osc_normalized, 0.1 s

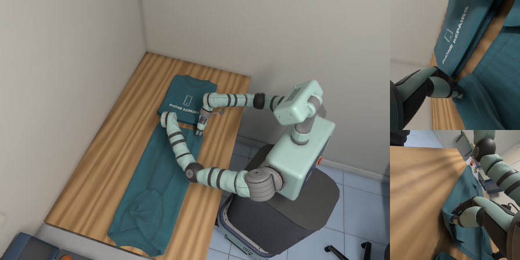R 510 49 830, 12 6 -99, -26 96 3, 0, tips 15 43 104, 18 54 105, 4 45 106. L 700 128 832, 31 21 -93, -49 87 3, 0, tips 13 -33 106, 19 -45 106, 6 -43 107. Base. Camera 75 729 2061, 31 -46 -83, -78 -63 5

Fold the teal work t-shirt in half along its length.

[-0.013, 0.020, 0.065, -0.021, -0.008, -0.013, 1.00, 0.000, 0.000, 0.000, 0.000, 0.000, 0.000, 0.000, 0.000, 0.000, -0.013, 0.025, 0.067, 0.000, 0.000, 0.000, 0.99, -0.004, 0.025, 0.013, 0.001, -0.013, 0.013, -0.001, -0.006, 0.007, 0.000, 0.000, 0.000]
